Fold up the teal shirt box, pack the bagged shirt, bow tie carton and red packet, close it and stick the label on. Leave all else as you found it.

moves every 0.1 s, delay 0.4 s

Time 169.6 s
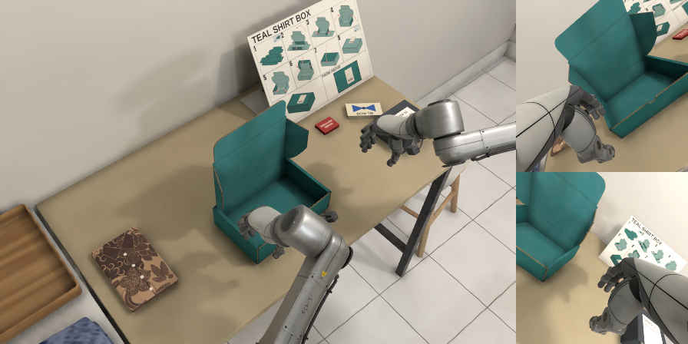C549 R578750482496600503430495571056t513514634i525586636m507587635r489587631e687692455 L505752418496600504564505423059t512487634i525412635m506411635r488411631e499734316

Re480551477
Re475550474
Re476539477
hold
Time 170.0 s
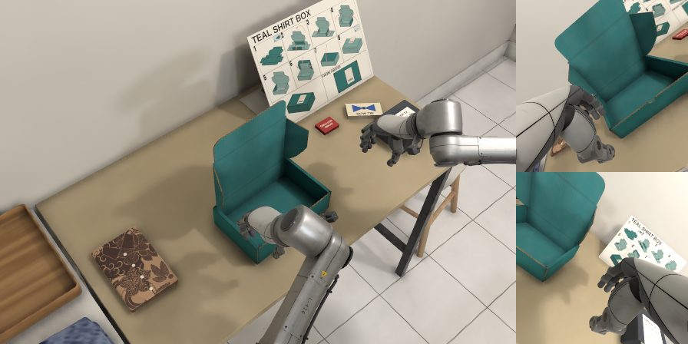C549 R578750482496600503430495571056t513514634i525586636m507587635r489587631e685712448 L506752418496600504564505423059t512487634i525412635m506411635r488411631e499734316

hold
hold
R507499513500507500500t500498500i500503500m500502500r500503500 L487500513
R514499527499514500500t499495500i500506500m500506500r500506500 L475501524500501500500
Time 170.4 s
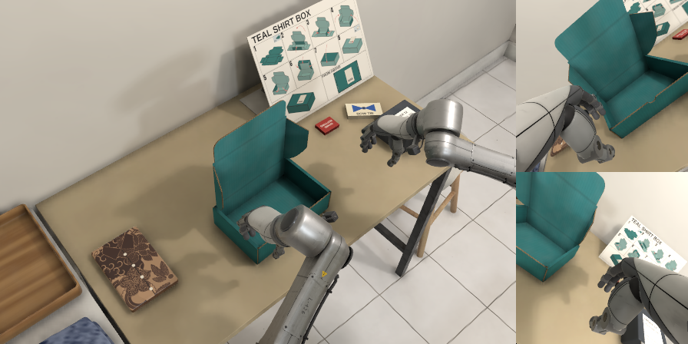C549 R578750482496600503430495572056t513514634i525586636m507587635r489587631e678731438 L505752418496600504564505423059t512487634i525412635m506411635r488411631e499734316

R517499534499517500500t499492500i500509500m500509500r500509500 L478499518500502500500
R516499535499517499500 L488497503500503500500
R517498533500517499500 L494493489501505500500
R517496532500517499500 L495492481501507500500
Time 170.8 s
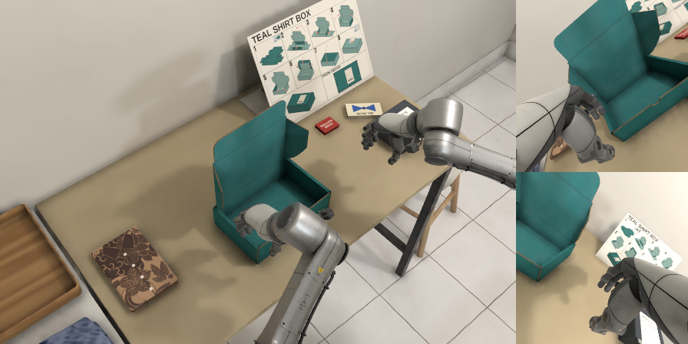C549 R580750485497600503435495576058t513514634i525588636m507588635r489589631e677732437 L502753421496600504564505423059t512487634i525412635m506411635r488411631e499733317

R516497532500517499500 L490493479500511500500
R516498533500517499500 L484495480499515500500
R516499534500517500500 L479498482499518500500
R516499533500517500500 L478499483500518500500e479481472
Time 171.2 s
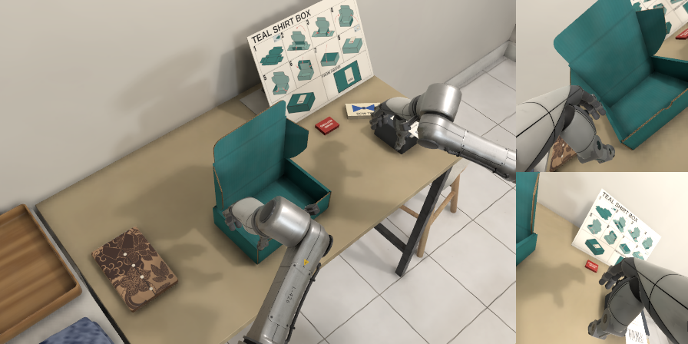C549 R587750501498600502456497590073t511507634i525596636m507596635r489596631e674731439 L497751422497600504559505420059t512487634i525412635m506411635r488411631e496730318

R517498533500517499500 L477498484500518500500e480479474
R516498531500516499500 L476498485499519499500
R510498520500510499500 L476498486499519499500
R504498507 L476499486500518500500
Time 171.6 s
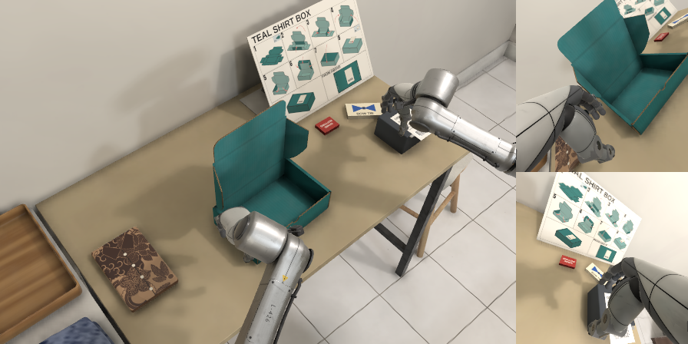C549 R594750515499600501480499598073t511507634i525596636m507596635r489596631e670728441 L490750414497600503539504408059t512487634i525412635m506411635r488411631e489727306

L476499485500518500500
L477499485499518500500
L477498486499518500500
L476499486500518499500
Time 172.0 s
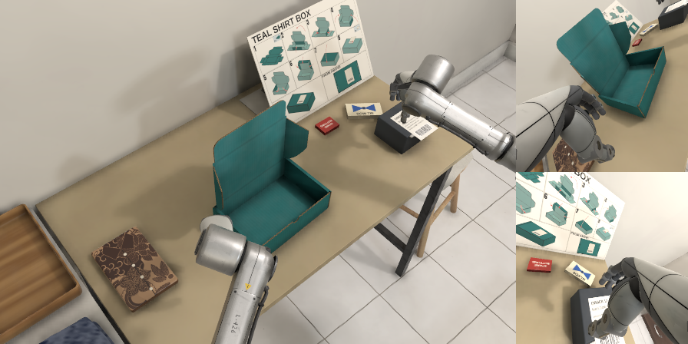C549 R599750526500600499498501600073t511507634i525596636m507596635r489596631e664725445 L480750408498600503513503401059t512487634i525412635m506411635r488411631e482717295

L476499486500519499500
L477499486499519500500
L477498486499518501500
L477499486499518500500
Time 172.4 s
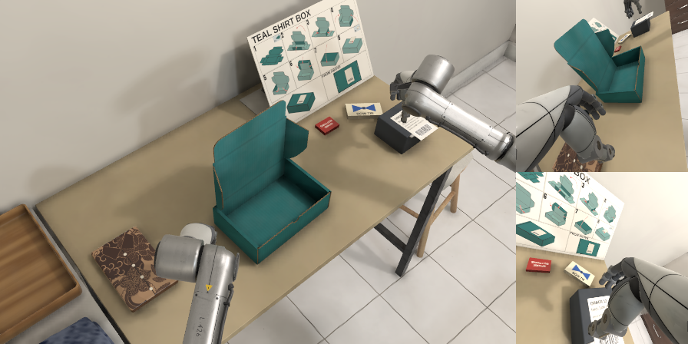C549 R599749526500600500497500600073t511507634i525596636m507596635r489596631e664725445 L470750402499600502486502401059t512487634i525412635m506411635r488411631e477708290

L477499486499519500500
L477499486499519500500
L477499486499518500500
L478499486499518501500
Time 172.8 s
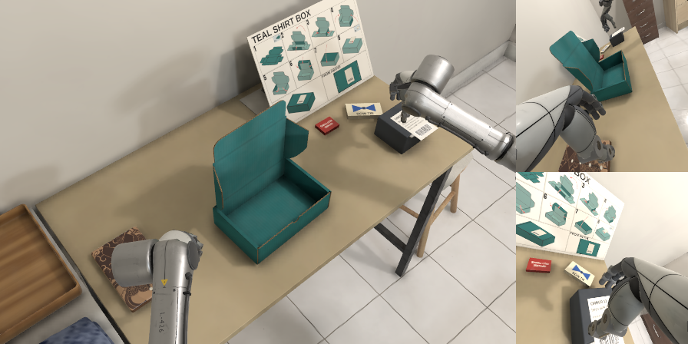C549 R599750526500600500497500600073t511507634i525596636m507596635r489596631e664725445 L460750396499600502460501408059t512487634i525412635m506411635r488411631e475702290

L478498486499519501500
L479498487499518500500
L488499492499511500500
hold
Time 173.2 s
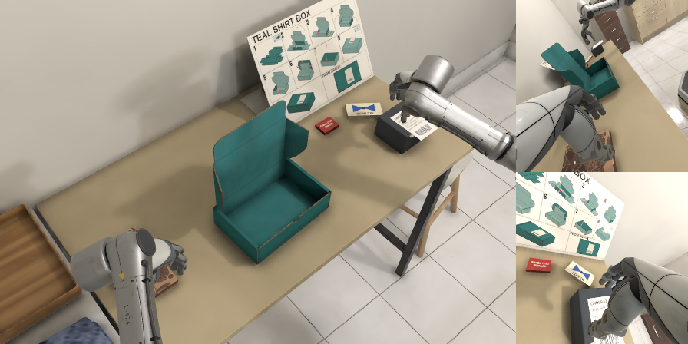C549 R599749526500600500497500600073t511507634i525596636m507596635r489596631e664725445 L450750390500600501437501423059t512487634i525412635m506411635r488411631e474699295

hold
L501498499
hold
hold
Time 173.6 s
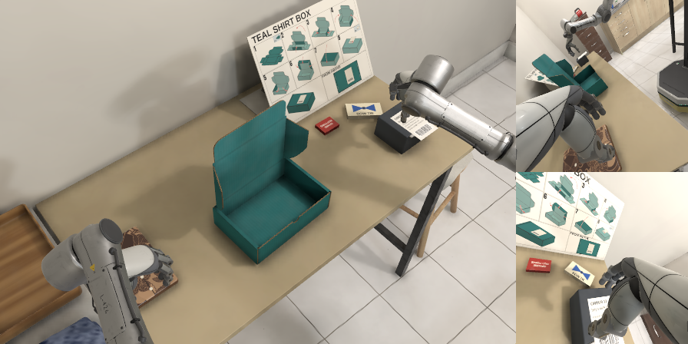C549 R599750526500600500497500600073t511507634i525596636m507596635r489596631e664725445 L443750386501600501422501437059t512487634i525412635m506411635r488411631e474696304

hold
R501500500 L502499499
hold
hold
hold
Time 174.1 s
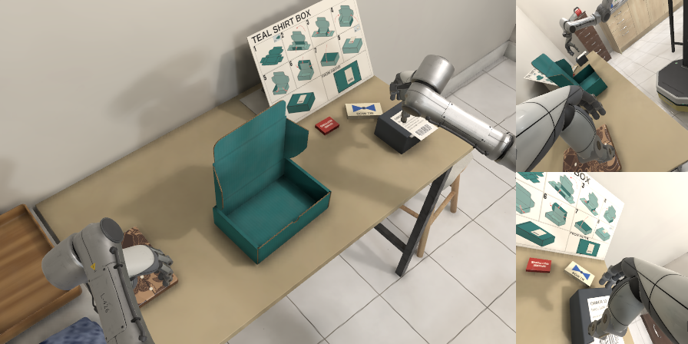C549 R599750526500600500497500600073t511507634i525596636m507596635r489596631e664725445 L443750386500600500422500437059t512487634i525412635m506411635r488411631e474695304

Lt500502500i500496500
Lt498514500i500482497m500490499r500496500
Lt495532496i500466490m500473494r500485498
Lt494544486i500459483m500456484r500465490
Lt496538482i500465481m500459481r500456482
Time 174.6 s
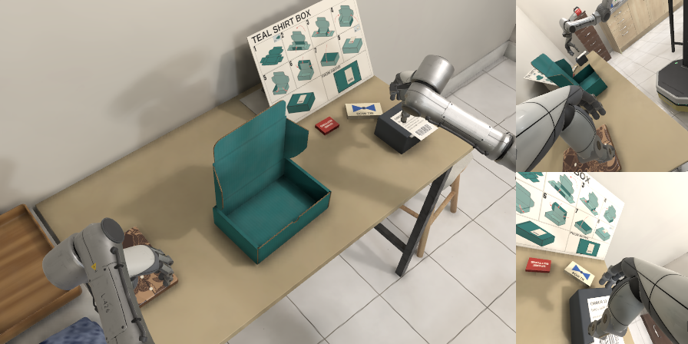C549 R599750526500600500497500600073t511507634i525596636m507596635r489596631e664725445 L443750386500600500422500437059t512487634i525412635m506411635r488411631e474696304

Lt498523484m500475485r500462480
Li500490492m500488491
Lm500495495r500491493
Li500498498
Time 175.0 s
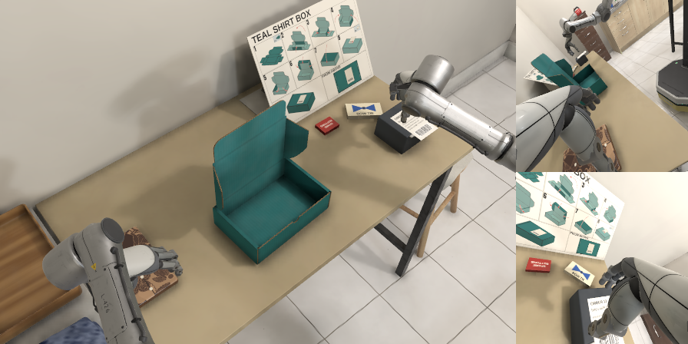C549 R599750526500600500497500600073t511507634i525596636m507596635r489596631e664725445 L443750386500600500422500437104t507524627i525373623m506377626r488387626e474696304

B503500500
B510498500
B521496500
R500501502 L500501502 B532494499
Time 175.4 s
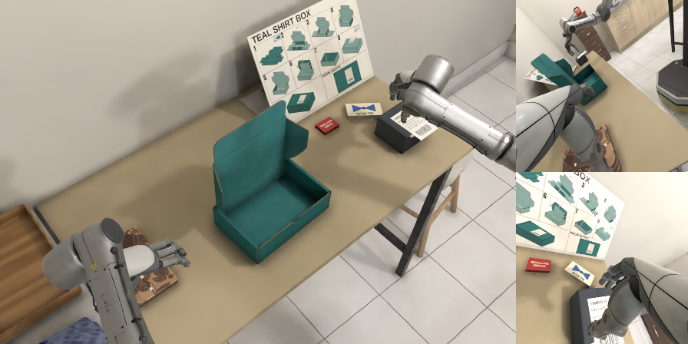C549 R599750526500600500497500600073t511507634i525596636m507596635r489596631e664725445 L443750386500600500422500437104t506539615i525358612m506358613r488357609e474696304

B540493498
B543492498
B544492499
B542492499
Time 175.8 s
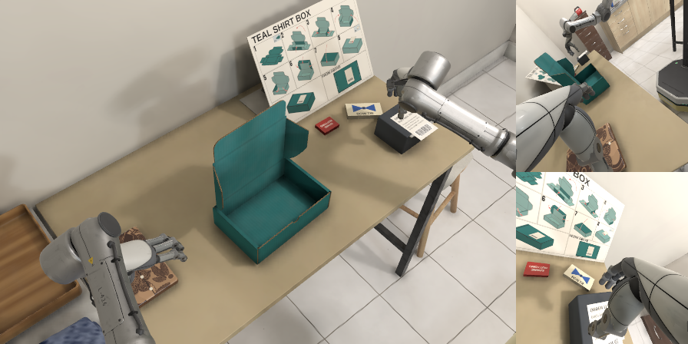C549 R596749531500600500497500600073t511507634i525596636m507596635r489596631e662725448 L441749391500600501422500437104t506539615i525358612m507358612r488357609e472696308

B536493499
L502498498 B527495499
B516497500
hold
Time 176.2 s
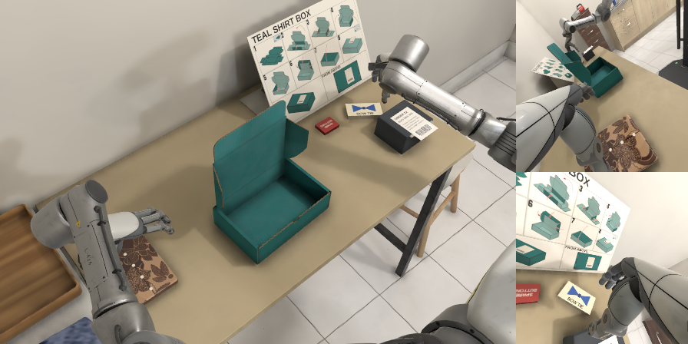C549 R588750548500600500498500600073t511507634i525596636m507596635r489596631e654725464 L431750409500600500422500437104t506539615i525358612m507358612r488357609e463696324

hold
hold
hold
hold
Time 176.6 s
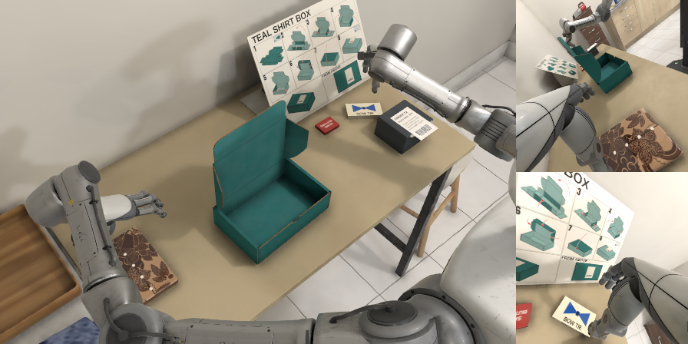C549 R583750557500600500498500600073t511507634i525596636m507596635r489596631e649725474 L427750419500600500422500437104t506539615i525358612m506358612r488357609e457696334

hold
hold
hold
hold
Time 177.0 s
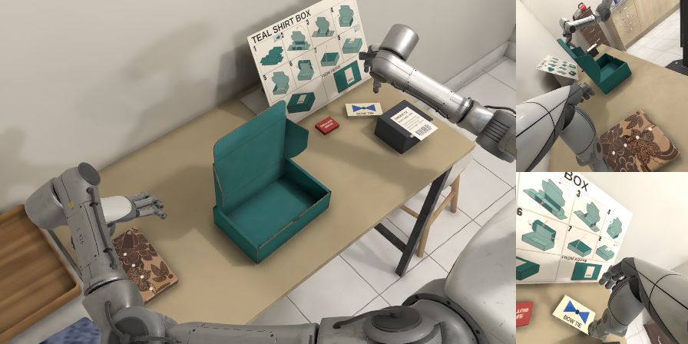C549 R584749556500600500498500600073t511507634i525596636m507596635r489596631e649725474 L427750417500600500422500437104t506539615i525358612m507358612r488357609e457696335

hold
L500520497500499500500i500501501m500501501r500501501
L500540495t500497503i500504505m500504505r500505505
L500549493500499500500t500496503i500505505m500505505
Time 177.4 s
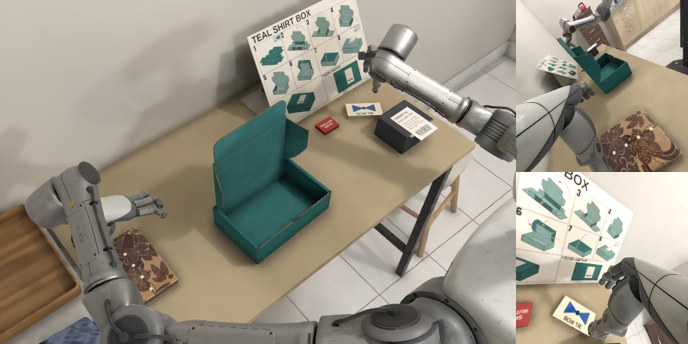C549 R584750557500600500498500600073t511507634i525596636m507596635r489596631e649725475 L427750418500600500422500437104t506539615i525358612m507358612r488357609e457696335

L500546493i500505505m500505505r500505505
L501539495500499501500t500501499i500502501m500501500
L501531497t499496502i500505503m500502501
L501526498t500499500i500501501m500501501
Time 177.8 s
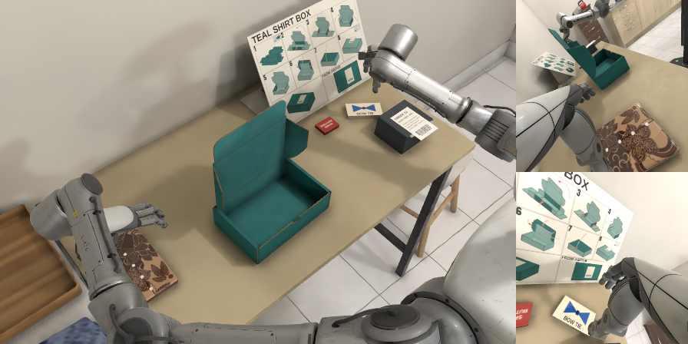C549 R584750557500600500498500600073t511507634i525596636m507596635r489596631e649725475 L427761416501600500423500437104t506538616i525360614m506360615r488360611e458700336

L502523499t499497502i500502501m500501501
L501514499t500500499i500498500m500500501
hold
Lt500501499
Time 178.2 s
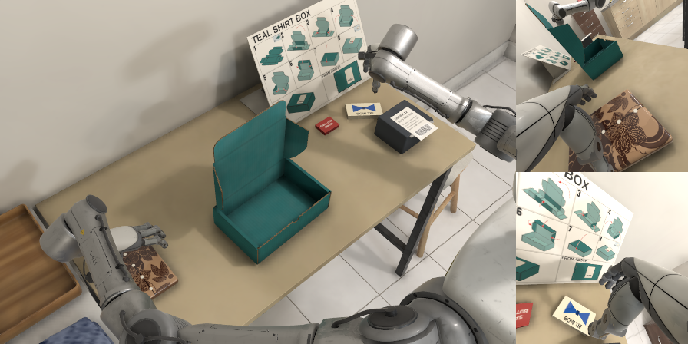C549 R584750557500600500498500600073t511507634i525596636m507596635r489596631e649725475 L426777415500600500423500436104t506535618i525365618m506363617r488363615e461707338

hold
hold
hold
Lt500497503i500506504m500504503r500504503
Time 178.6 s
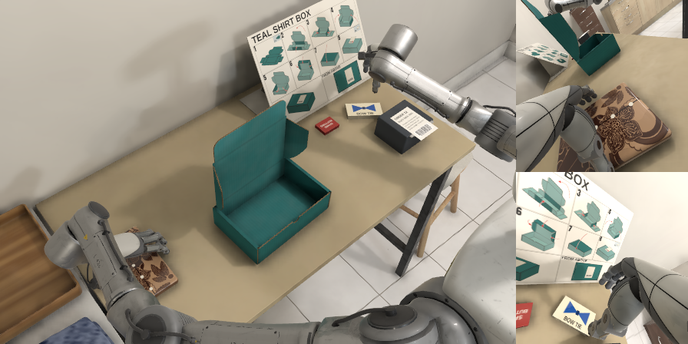C549 R584750557500600500498500600073t511507634i525596636m507596635r489596631e649725475 L426782415500600500423500436104t506533619i525364619m506364618r488363615e463710341

Lt500496506i500508506m500505505r500506505
Lm500505504
Lt500495504i500506504m500505504r500505504
Lt501494502i500506504m500506504r500505504
Li500505504m500505504r500505504
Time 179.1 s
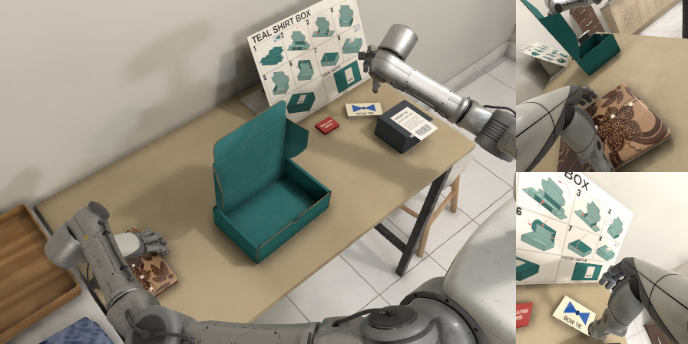C549 R584750557500600500498500600073t511507634i525596636m507596635r489596631e649725475 L426782415500600500423500436104t506534618i525365619m506364619r488364615e463710341

Li500500501m500505504r500505504
Lt500502499i500498499m500505504r500505504
Lt499507496m500505503r500505504
Lm500506504r500506503
